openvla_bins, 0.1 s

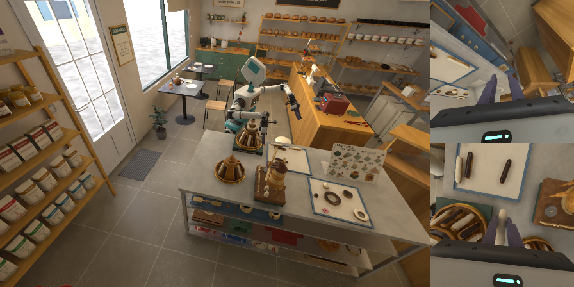R 429 -18 1599, 12 79 61, -20 62 -76, 24. L 910 -268 1931, 43 88 19, 66 -45 60, 31. Base. Camera 1202, 5 -77 -64

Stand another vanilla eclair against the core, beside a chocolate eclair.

127 128 128 128 128 128 42 128 128 128 128 128 128 62 127 128 118
